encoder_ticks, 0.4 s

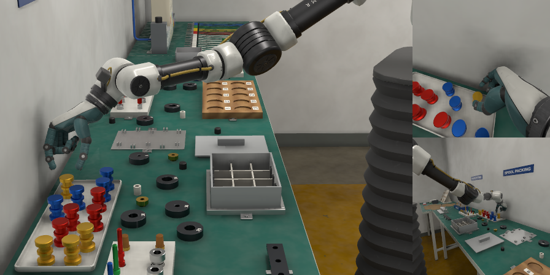R joints 32 44 47 36 -40 43, 539 -668 78, 44 22 -87, 49 -87 2, 24, tips 15 19 124, 15 74 126, 6 43 74, -10 40 66, -21 39 60. Torso joints 379. Base. Camera 1362 150 551, -81 -47 -35, -50 87 0
2407,2547,2585,2461,1595,2534,24,15,19,124,15,74,126,6,43,74,-10,40,66,-21,39,60,379,0,0,2048

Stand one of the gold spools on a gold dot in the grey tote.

2438,2526,2503,2483,1646,2475,24,15,20,125,15,73,126,6,44,74,-10,40,66,-21,39,60,379,0,0,2048
